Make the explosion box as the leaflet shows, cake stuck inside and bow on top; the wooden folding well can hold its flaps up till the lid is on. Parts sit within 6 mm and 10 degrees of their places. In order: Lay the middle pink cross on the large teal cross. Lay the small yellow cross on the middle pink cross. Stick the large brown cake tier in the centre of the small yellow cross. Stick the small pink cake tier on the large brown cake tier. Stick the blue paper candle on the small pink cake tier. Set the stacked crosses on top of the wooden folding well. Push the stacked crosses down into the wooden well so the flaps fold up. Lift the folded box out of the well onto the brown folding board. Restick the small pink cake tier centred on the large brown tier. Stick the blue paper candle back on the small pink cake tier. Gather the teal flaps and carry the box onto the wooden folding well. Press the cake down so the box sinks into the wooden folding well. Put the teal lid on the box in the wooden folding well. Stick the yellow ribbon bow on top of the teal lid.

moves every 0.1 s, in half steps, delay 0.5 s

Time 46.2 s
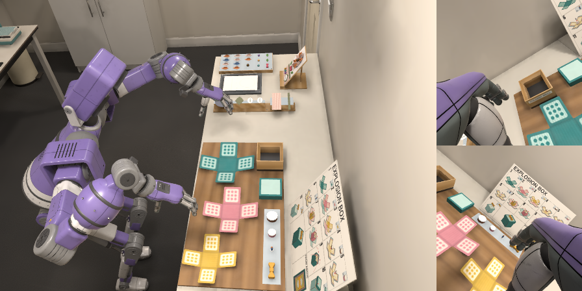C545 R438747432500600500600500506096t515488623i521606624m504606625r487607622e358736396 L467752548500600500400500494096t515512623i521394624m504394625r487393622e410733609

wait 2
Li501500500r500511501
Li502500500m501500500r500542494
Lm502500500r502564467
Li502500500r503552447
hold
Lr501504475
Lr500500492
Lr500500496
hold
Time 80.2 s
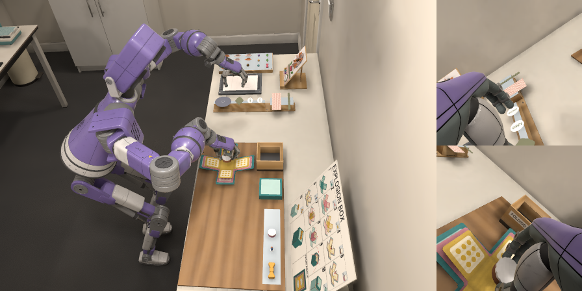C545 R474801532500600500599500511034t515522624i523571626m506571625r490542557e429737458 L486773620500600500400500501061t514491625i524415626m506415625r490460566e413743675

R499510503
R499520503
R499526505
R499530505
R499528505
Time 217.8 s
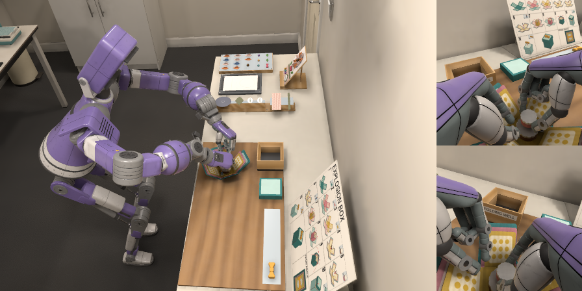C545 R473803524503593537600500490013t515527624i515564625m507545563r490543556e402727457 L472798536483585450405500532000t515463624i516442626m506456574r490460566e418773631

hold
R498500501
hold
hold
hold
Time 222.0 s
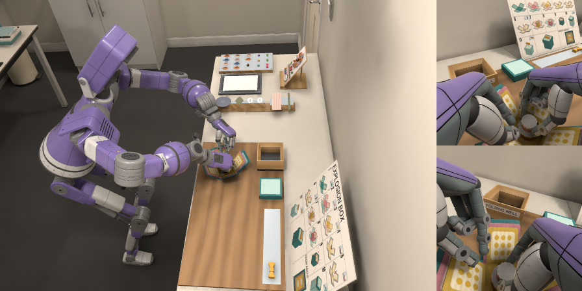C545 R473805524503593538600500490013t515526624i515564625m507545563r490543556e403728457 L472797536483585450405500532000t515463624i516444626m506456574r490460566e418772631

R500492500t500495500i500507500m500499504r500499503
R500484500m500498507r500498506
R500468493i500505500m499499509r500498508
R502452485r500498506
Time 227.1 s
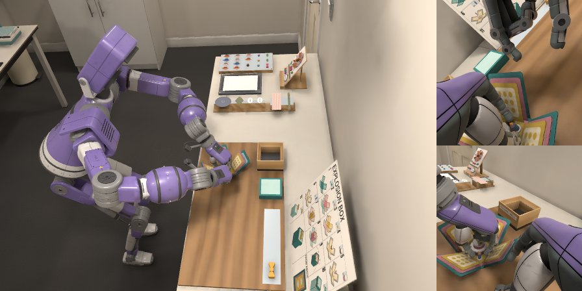C545 R466791495480591537587499549024t515520624i515574625m506543574r490540566e386734444 L469808519500600501412499547009t515470625i515436625m506456574r490460566e425763603

Lt501494498i501506498m500500499r500500499
Lt500498500i500502500m499500500r500501500
Lt500498499i500502499
Lt500494498i501506498m500500498r500500498
Lt501491497i502509497m501500497r500500497
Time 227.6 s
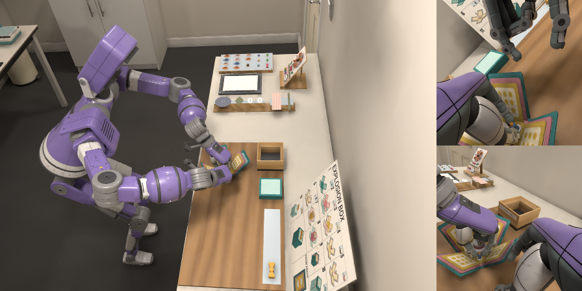C545 R466791495480591537587499549024t515520624i515574625m506543574r490540566e386734444 L469808519500600501412499547000t515464624i516442625m506456574r490460566e425763603

Li501508497
Lm500500497r500500497
Li501508497m500500497r500500497
Lt501492497m500500497
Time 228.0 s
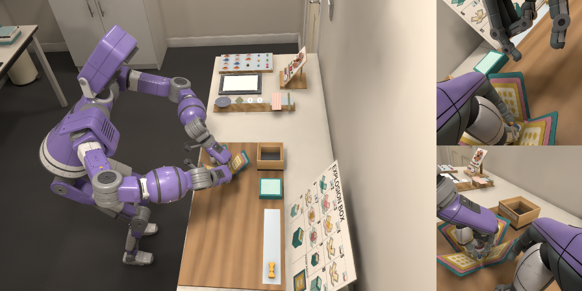C545 R466791495480591537587499549024t515520624i515574625m506543574r490540566e386734444 L469808519500600501412499547000t515463624i516444625m506456574r490460565e425763603

Lt501491497m500500497r500500497
L499496498i501508497m500500497
L499490498i501509497m500500497r500499497
L499480498
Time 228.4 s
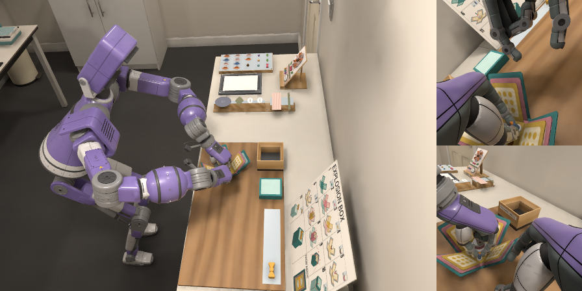C545 R466791495480591537587499549024t515520624i515574625m506543574r490540566e386734444 L469808519500600501412499547000t515462624i516444625m506456570r490460561e425763603

L500470500m500500497
L500464500r500499499e505478504
L502464503e507474503
L506472510
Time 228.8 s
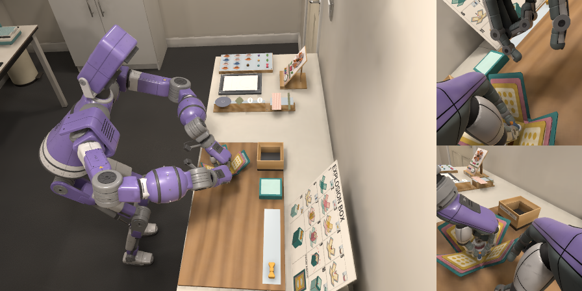C545 R466791495480591537587499549024t515520624i515574625m506543574r490540566e386734444 L469807519500600501412499547000t515462623i516444625m507456566r490460558e425763603

L514486520m500499499r500499499
L517498525
L517502525
L510502517
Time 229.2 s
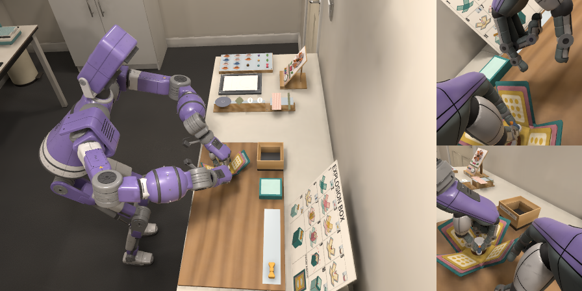C545 R466791495480591537587499549024t515520624i515574625m506543574r490540566e386735444 L469800519500600501412499547000t515462623i516444625m507456563r490458557e426759603

L505500509
hold
hold
L499504503
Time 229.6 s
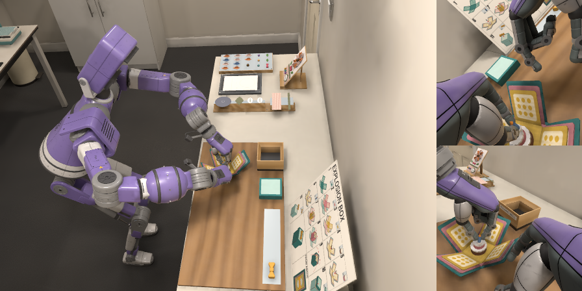C545 R466791495480591537587499549024t515520624i515574625m506543574r490540566e386735444 L472798524500600501412499547000t515462623i516444625m507455563r490458556e426758607

L501508506
L500512504
L501512502
L500512500
L500510500
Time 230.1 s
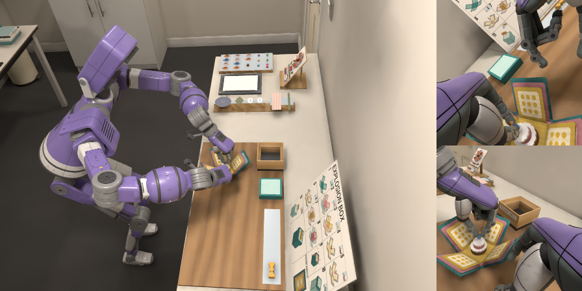C545 R466791495480591537587499549024t515520624i515574625m506543574r490540566e386735444 L473798525500600501412499547000t515462623i516444625m507455563r490458556e426758608

L500508500
hold
hold
L500502500
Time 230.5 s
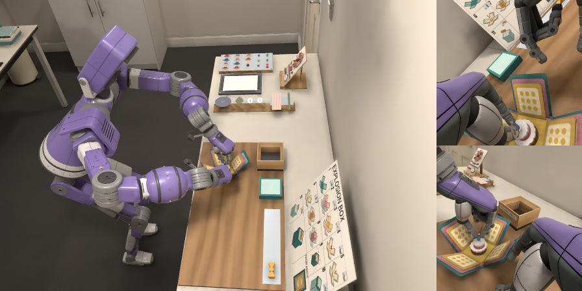C545 R466791495480591537587499549024t515520624i515574625m506543574r490540566e386734444 L473801526500600501412499547000t515462623i516445625m507455563r490458556e426759608

L500500500
L503498501
L503496501
hold
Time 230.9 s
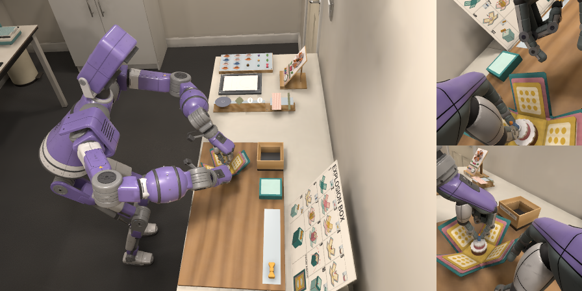C545 R466791495480591537587499549024t515520624i515574625m506543574r490540566e386735444 L473801526500600500412500547000t515462623i516445625m507455563r490458556e426760608

L500498500
hold
hold
hold
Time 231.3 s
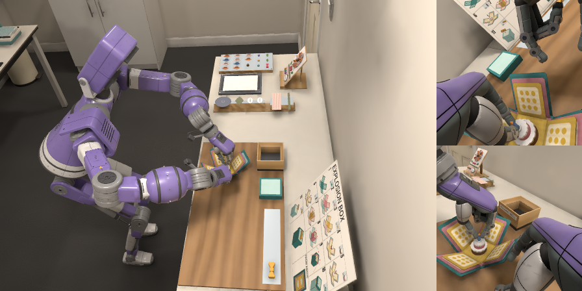C545 R466791495480591537587499549024t515520624i515574625m506543574r490540566e386735444 L473801526500600501412499547000t515462623i516445625m507455563r490458556e426759608

L500502500
L500504500
L500506500
hold
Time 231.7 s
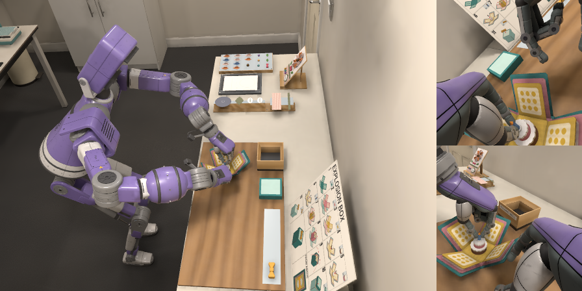C545 R466791495480591537587499549024t515520624i515574625m506543574r490540566e386735444 L473800526500600501412499547000t515462623i516445625m507455563r490458556e426759608

L500504500
hold
hold
Rt500497500i500503500 L500502500t501493498i501506498
Rt500491500i500509500 L500500500t500498499i500502499
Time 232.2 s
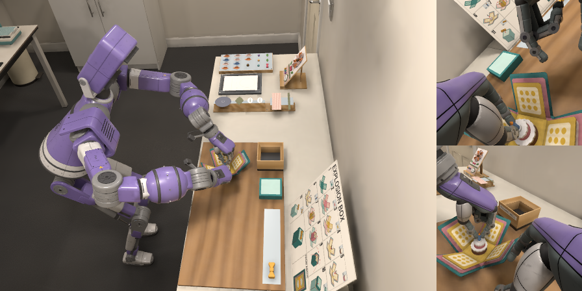C545 R466791495480591537587499549024t515520624i515574625m506543574r490540566e386734444 L473801526500600501412500547000t515462623i516445625m507455563r490458556e426759608

Rt500486500i500514500 L500498500t500501500i500499500
Rt500482500i500517500 Lt500501500i500499500
Rt500483500i500516500 L500498500t500502500i500498500
Rt500488500i500511500 Lt500502500i499498500
R498500501500504500500 L500496500t500506500i499494500m500500502r500501502
R498500501501510502500 L500490500t500512500i499488500r500501505
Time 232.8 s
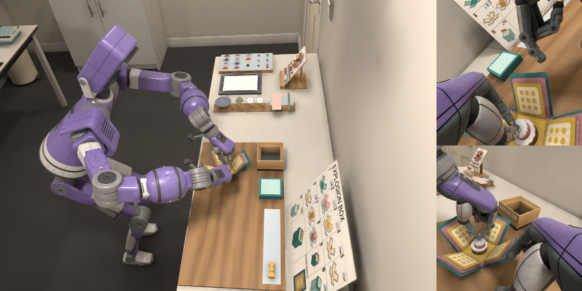C545 R466791495480591537587499549035t515512624i515582625m506543574r490540566e386735444 L473801526500600501412499547000t515463624i516444625m507455563r490458556e426759608

R497500502505518501500 L500474500t500517501i499483501m500501507r500502506
R495500503507524500500 L501460502t500519501i499481501m500503506r500502506
R490502503507530500500 L505456509t500519500i500481500m499501508r500501505
R491502505507534500500 L511458522t500519500i500481500r500500504e502476520
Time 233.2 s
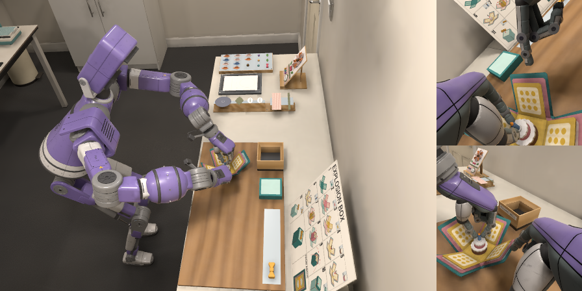C545 R466791495480591537588499548061t515495624i515599625m506543574r490540566e386734443 L473800526500600501412499547003t515466624i516441625m507455563r490458556e426759608

R491502505507534500500 L518474538498498501500t500519500i500482500m500499504e502480531
R491502505507534500500 L524492551i500488500
R491502505509534499500 L526502554498498501500m500500501
R491500505509536499500 L528504553
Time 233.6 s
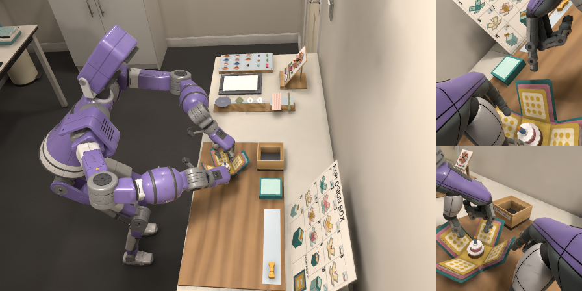C545 R465791496486589544595498533061t515495624i515599626m506543574r490540566e381734441 L474793527500600501412499547033t515486625i515420626m507457570r490460563e427756609

R490500506510536501500 L528504553500498500500
R490502506508534502500 L525506553500496500500
R491502508508534502500 L520516544
R492502507509534499500 L515528533
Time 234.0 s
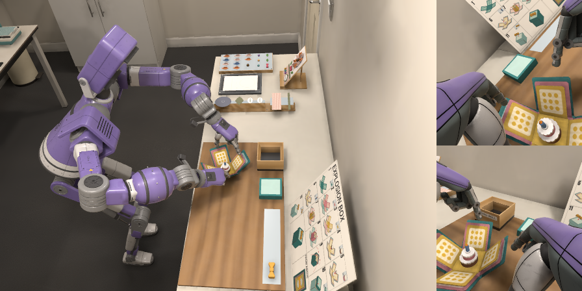C545 R464792497499586551600497508061t515495624i515599626m506543574r490540566e375733439 L478790536499600500411500546061t515505625i515402626m506456574r490460566e427754616

R493502504509534499500 L510534517
R493502504507534500500 L504536507
R496510505507526500500 L500534500
R497520502504518500500 L500528500
